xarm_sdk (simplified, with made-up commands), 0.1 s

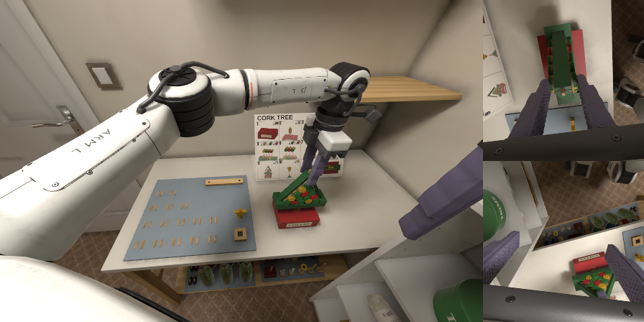R 310 -200 384, 0 0 -100, 0 100 0, 128. L 535 -42 222, 1 0 -100, -91 -42 -1, 40. Base. Head 20 41. Camera 149 29 569, 71 26 -65, 35 -94 0
right.set_servo_cartesian([309.7, -200.1, 383.9, 180.0, 0.0, 180.0])
right.set_gripper_position(850)
left.set_servo_cartesian([534.6, -42.1, 221.5, -179.7, 0.0, -65.1])
left.set_gripper_position(268)
base.move(0.0, 0.0, 0.0)
head.move(20.3, 40.9)

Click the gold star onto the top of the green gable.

right.set_servo_cartesian([309.9, -200.3, 383.8, 180.0, 0.0, 180.0])
left.set_servo_cartesian([534.6, -42.0, 231.5, -179.7, -0.1, -65.1])
base.move(-0.2, 0.0, 0.0)
